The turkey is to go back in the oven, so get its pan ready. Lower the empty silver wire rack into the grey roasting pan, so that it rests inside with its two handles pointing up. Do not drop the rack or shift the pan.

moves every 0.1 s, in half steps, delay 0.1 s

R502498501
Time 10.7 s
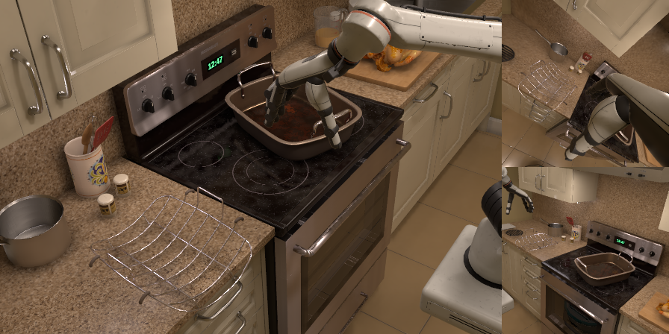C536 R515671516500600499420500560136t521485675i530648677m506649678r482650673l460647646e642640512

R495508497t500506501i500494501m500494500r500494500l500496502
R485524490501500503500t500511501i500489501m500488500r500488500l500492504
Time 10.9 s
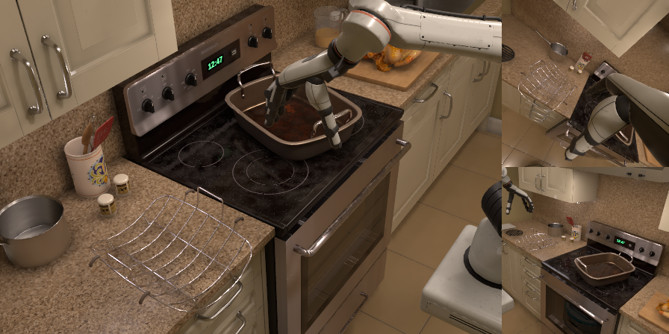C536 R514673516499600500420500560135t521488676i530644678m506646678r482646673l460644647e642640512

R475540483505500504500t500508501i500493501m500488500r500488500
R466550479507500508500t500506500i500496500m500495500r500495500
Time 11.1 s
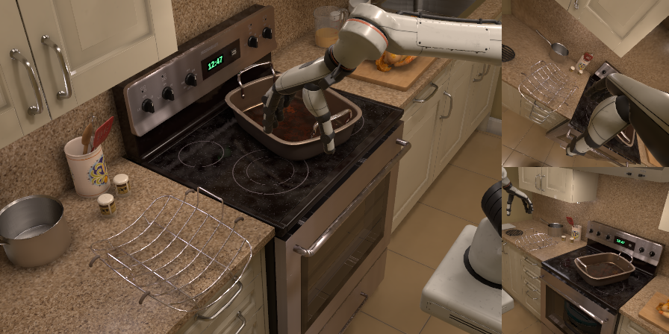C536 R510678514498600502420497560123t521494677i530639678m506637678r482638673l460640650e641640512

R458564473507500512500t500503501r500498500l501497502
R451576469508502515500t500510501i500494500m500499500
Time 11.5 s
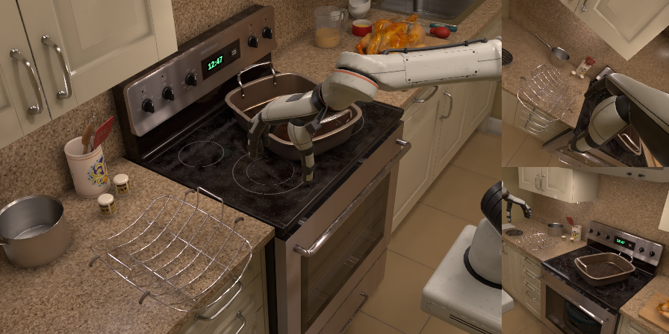C536 R498695507488599510422484560115t521500677i530637678m506637678r482637673l461639650e637640511

R448590470512500517500t500496499i500500499m500499500
R447590472512500517500i500499499l500498501
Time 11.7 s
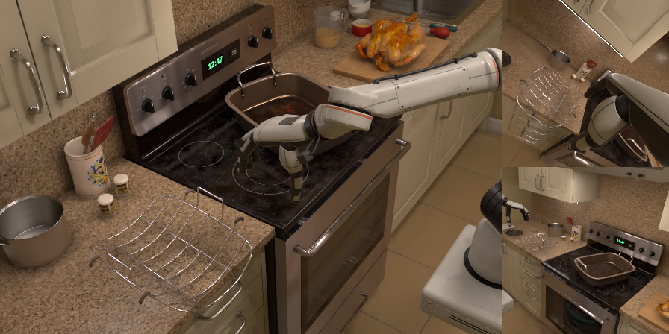C536 R492705504482597514423477559113t521500677i530634678m506635678r482637673l461637651e632640510

R449590473510500516500l501497502
R450592475510500516500i500501500l501498501
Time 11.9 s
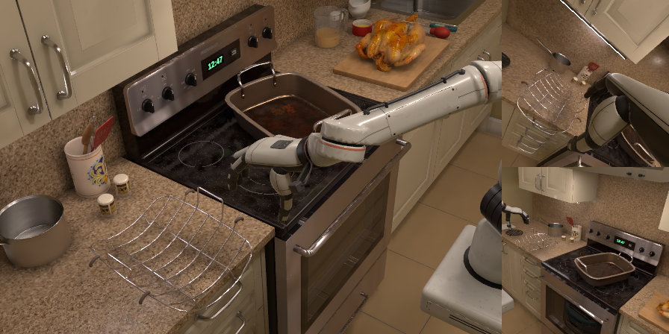C536 R486715501477596518424470558117t521498677i530636678m506636678r482637673l461636652e626641508

R452592481512502517500l500501500
R453594482511502519500
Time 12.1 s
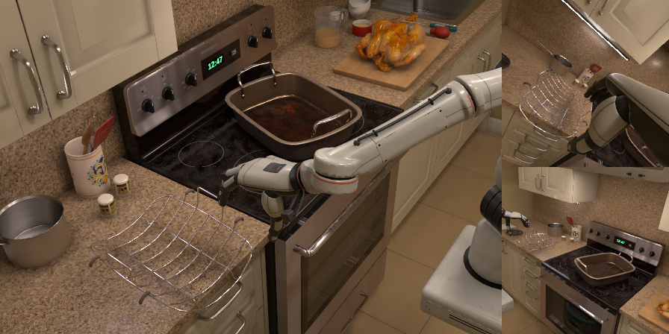C536 R480725499472593523427463557117t521497676i530636678m506636678r482637673l461636651e619642505

R454598484511500519500
R456596490512500517500
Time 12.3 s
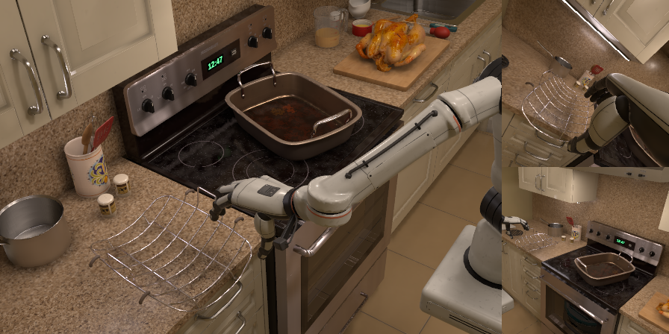C536 R474735497466590527429456556117t521497676i530636678m506636678r482637673l461637651e611645501

R460598496511500514500
R464596500510500516500
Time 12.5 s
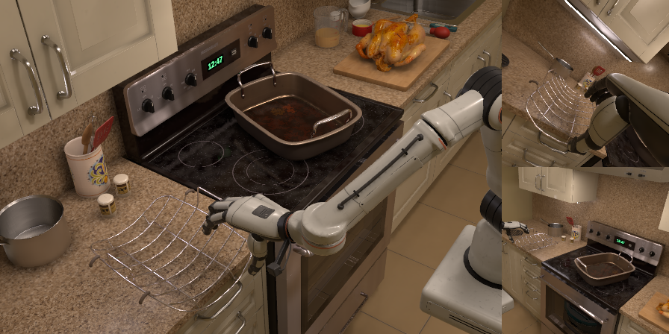C536 R471744497463588530431452554117t521497676i530636678m506636678r482637673l461637651e602648497

R471586504510500516500
R479570507507500512500
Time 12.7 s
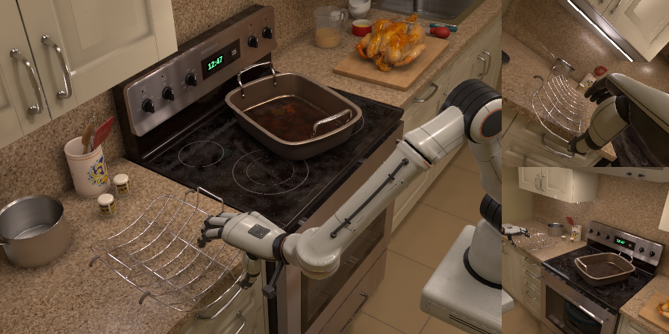C536 R467754497458584533434446552117t521497676i530636678m506636678r482637673l461637651e594653494

R485552508505500507500
R489538508
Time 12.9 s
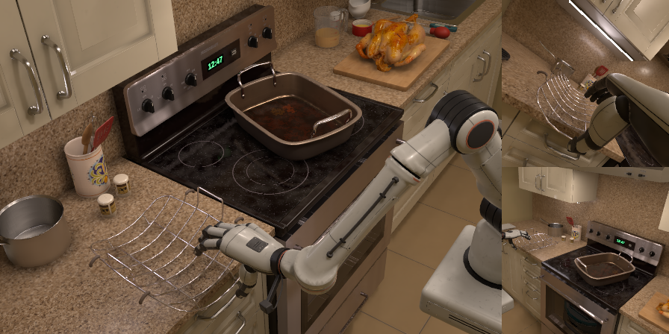C536 R464761498456582536435443551117t521497676i530636678m506636678r482637673l461637651e589657492

R496520505
R501508503499500502500
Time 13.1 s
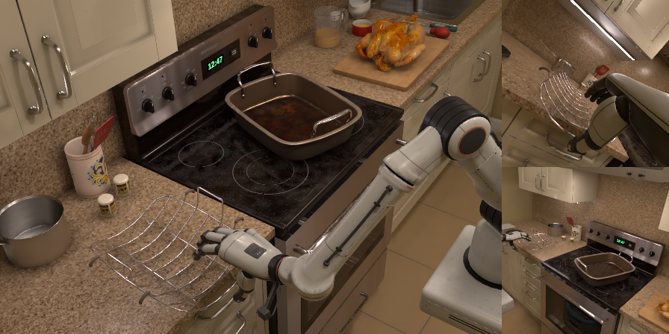C536 R464763498456582536436443551117t521497676i530636678m506636678r482637673l461637651e587658492

hold
hold
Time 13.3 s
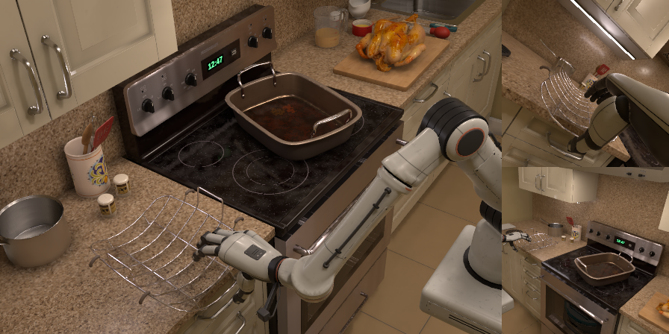C536 R464763498455582535436443551117t521497676i530636678m506636678r482637673l461637651e587658492

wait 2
R504496502
hold
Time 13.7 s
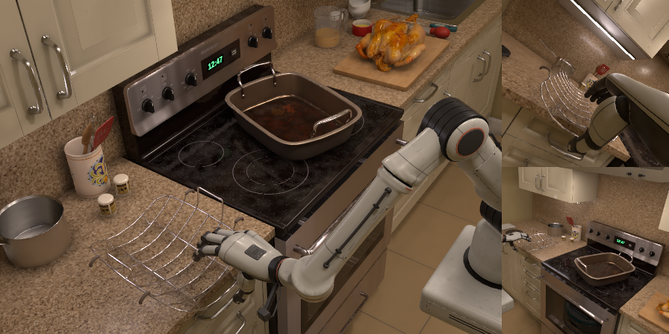C536 R464763498455582535436443551117t521497676i530636678m506636678r482637673l461637651e587658492

hold
R503500504
R499506506
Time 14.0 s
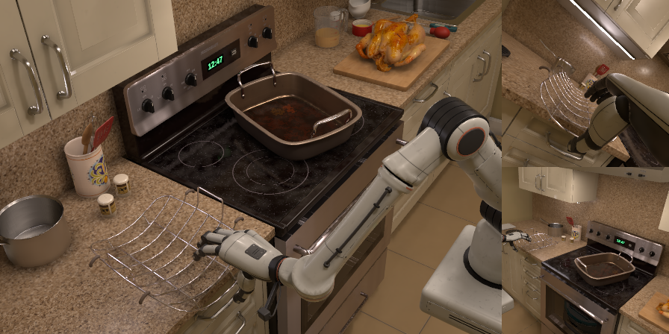C536 R464763499455582535436443551117t521497676i530636678m506636678r482637673l461637651e587658492

R493512510
R487520514
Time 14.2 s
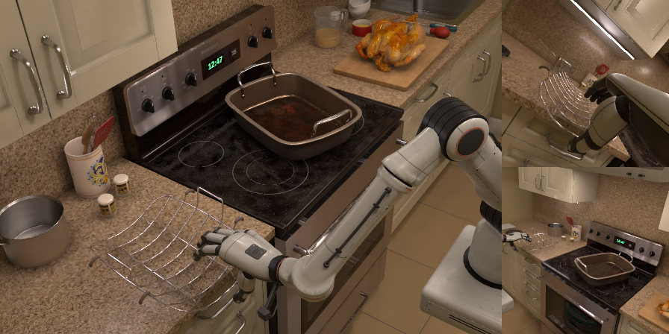C536 R463764499455582535436443551117t521497676i530636678m506636678r482637673l461637651e586659492

R483522516
R481514520
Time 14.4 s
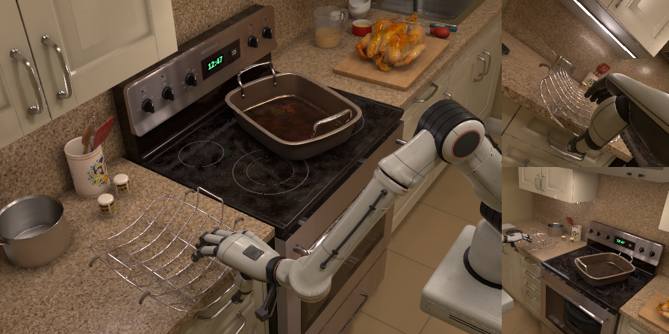C536 R461767501455582535436443551117t521497676i530636678m506636678r482637673l461637651e583661492

R481504520
R485492517
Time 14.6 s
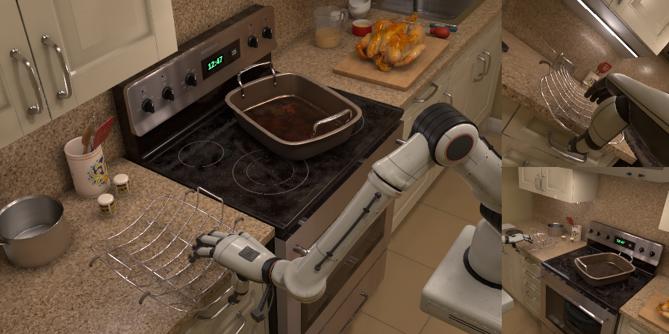C536 R459768503455582535436443551117t521497676i530636678m506636678r482637673l461637651e582662493

R488482512
R490478511
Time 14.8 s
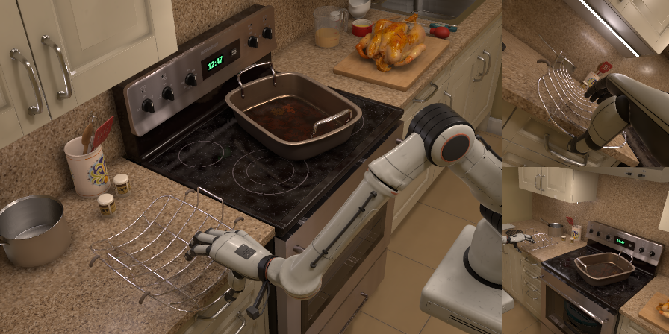C536 R457767504455582535436443551119t521495676i530636678m506636678r482637673l461637651e582662493

R489478513
R487484514t500505501
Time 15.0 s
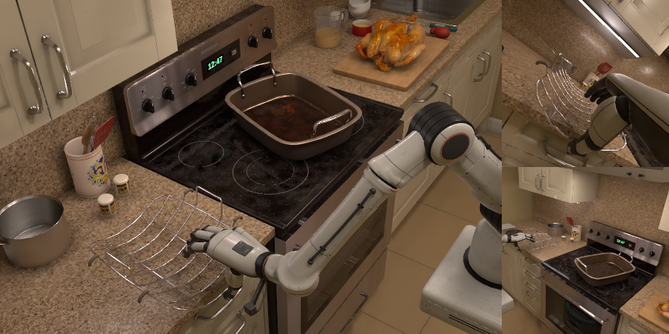C536 R456765505455582535436443551121t521493676i530636678m506636678r482637673l461637651e582661494

R487490514t500506501
R487496514t501508502
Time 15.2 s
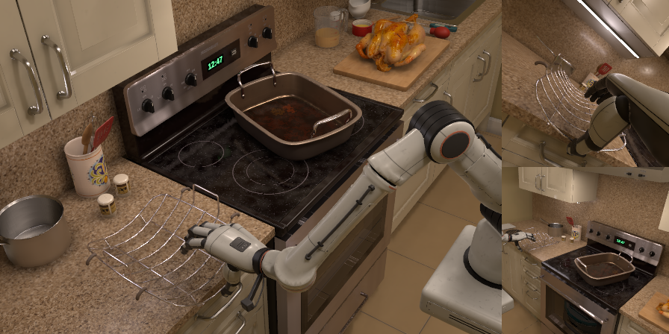C536 R454764507455582535436443551122t521492676i530636678m506636678r482637673l461637651e581661495

R487500514t501508502
R490502511t501506501
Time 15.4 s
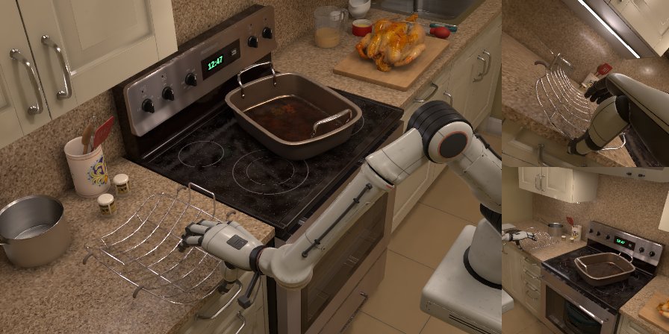C536 R452764509455582535436443551118t521497677i530636678m506636678r482637673l461637651e580662495

R494502508t500505501
R504498500t500505500
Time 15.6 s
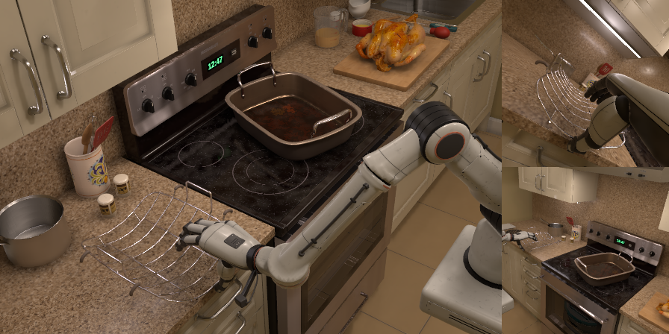C536 R451764509455582535436443551116t522498677i530636678m506636678r482637673l461637651e580663496

R516490490
R518478486499500497500t500502500
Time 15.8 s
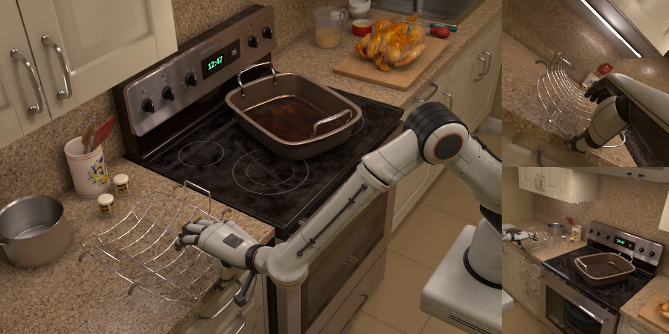C536 R453764508455582535436443551113t522501677i530636678m506636678r482637673l461637651e581662495

R512470493496500494500t500499500
R497466505490500488500t500496500
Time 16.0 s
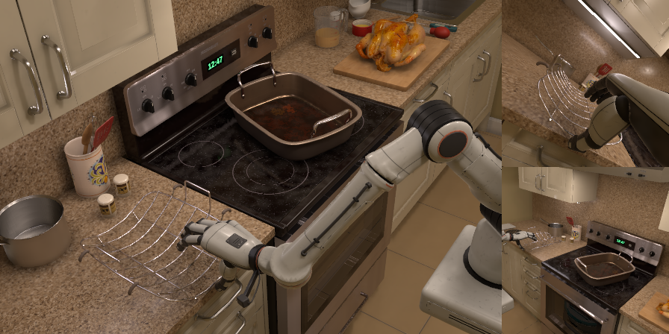C536 R454762507456583535435444552113t522502677i530636678m506636678r482637673l461637651e583660496

R481466522486500484500
R462470537482498478500
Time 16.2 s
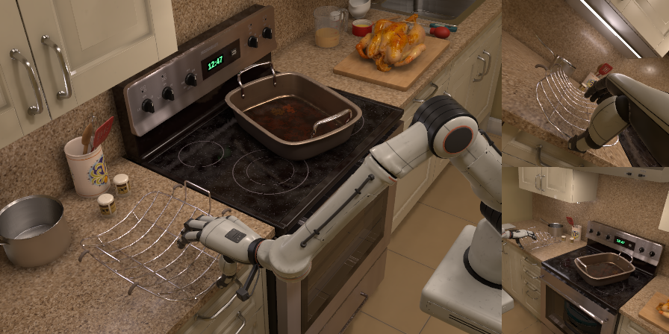C536 R452757509462588530432452555116t522498677i530636678m506636678r482637673l461637651e584658498

R451480545478498476500
R444488551478498476500t500499500
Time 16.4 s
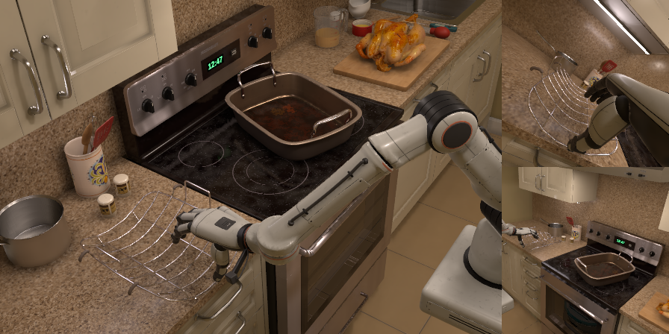C536 R448756512469592524428460557117t522498677i530636678m506636678r482637673l461637651e582660502

R443496552480498477500
R445500553479498479500
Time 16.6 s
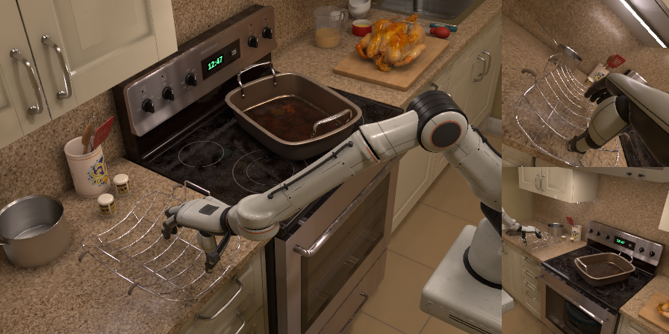C536 R440756519481597515424476560117t521497677i530636678m506636678r482637673l461637651e577664505

R448504552481498480500
R452506548484498483500
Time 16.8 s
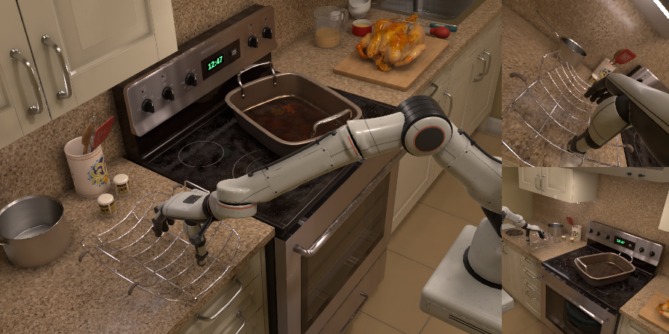C536 R436757523487599509422485561117t521497677i530636678m506636678r482637673l461637651e570670509

R462508537486498487500
R473506529491498491500
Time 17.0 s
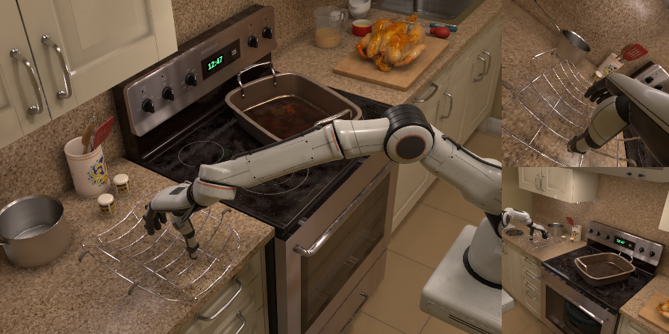C536 R431758527495600503421494560117t521497677i530636678m506636678r482637673l461637651e565677512

R480502523495498496500
R489500513
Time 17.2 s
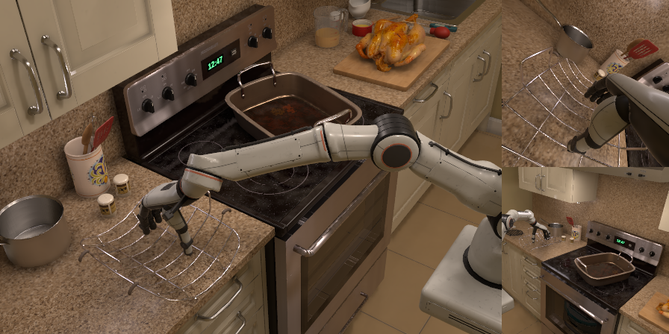C536 R428759530499600500420499560117t521497677i530636678m506636678r482637673l461637651e561682514

R497498505
hold
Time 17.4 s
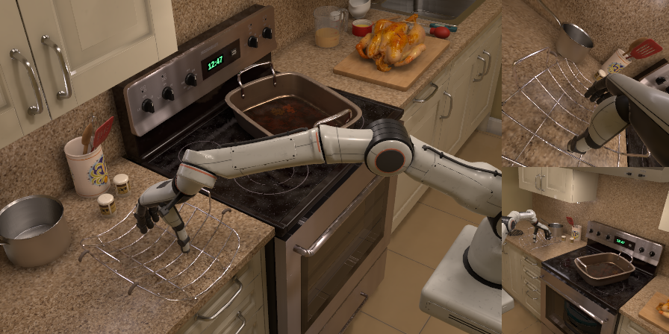C536 R427759531499600499420500560117t521497677i530636678m506636678r482637673l461637651e561683514

R504498502
Ri500498500m500498500r500498500l500501500
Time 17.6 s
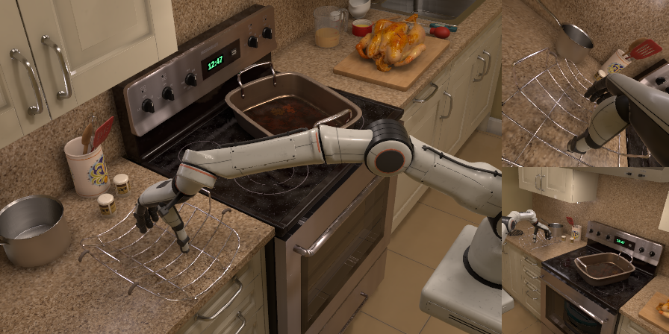C536 R427759531498600500420499560117t521497677i530636678m506636678r482637673l461637651e561683514

R495506502t500503500i500495500m500495500r500495500l500498501
R485518504499498502500r500495500l500497502
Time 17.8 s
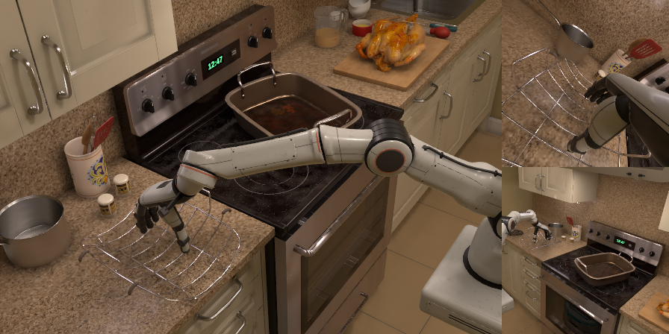C536 R427759531498600500420499560116t521497677i530635678m506635678r482636673l461638651e560684514

R485536504l500497501
R492546503497498501500t500503499l500498501
